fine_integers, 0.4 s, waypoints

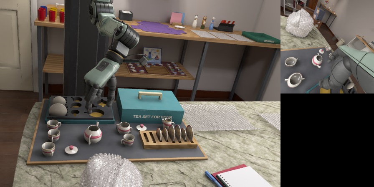R 646 -59 104, 1 1 -100, 51 -86 0, 46, tips 19 12 149, 19 100 150, 8 53 89, -13 48 80. Base. Camera 1435 -238 557, -84 34 -43, 31 94 14
64603,-5905,10444,-30286,-8234,-204,4574,1935,1157,14873,1906,10005,14979,807,5276,8943,-1322,4838,7969,0,0,0

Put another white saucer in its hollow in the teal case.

69618,3266,10492,-27683,-14608,-235,4526,1925,1112,14872,1908,10038,14981,809,5244,8900,-1322,4857,7924,6,0,2
